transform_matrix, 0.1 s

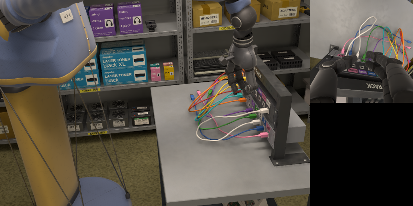R 850 -208 219, 2 17 -98, -57 81 13, 22, tips 0 -23 176, 15 22 178, -15 22 178. Base. Camera 881 -1336 802, -25 83 -49, 96 25 -7
matrix: -0.818 -0.575 0.025 0.850 -0.563 0.808 0.173 -0.208 -0.119 0.127 -0.985 0.219; gripper: 0.022; thumb: 0.000 -0.023 0.176; index: 0.015 0.022 0.178; middle: -0.015 0.022 0.178
base: 0.000 0.000 0.000

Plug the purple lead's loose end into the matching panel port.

matrix: -0.774 -0.633 0.005 0.825 -0.624 0.764 0.160 -0.158 -0.105 0.121 -0.987 0.219; middle: -0.015 0.023 0.178
base: 0.000 0.000 -0.001
